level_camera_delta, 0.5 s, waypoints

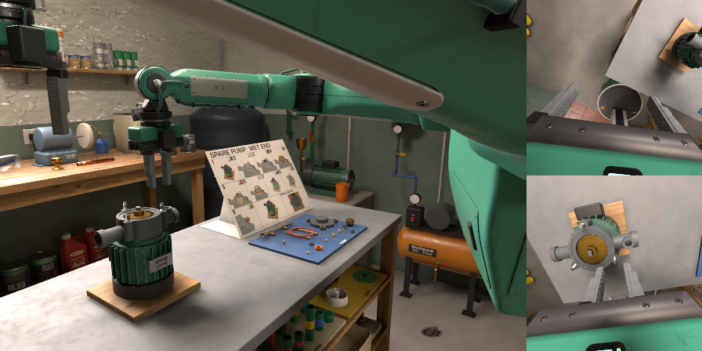R -231 186 808, -1 100 0, 61 1 79, 30. L -293 40 450, 0 100 0, 34 0 94, 110. Base. Camera 1265, 0 21 98, 100 1 0

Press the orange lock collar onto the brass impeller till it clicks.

R664559585500523500503 L501500502500500500500
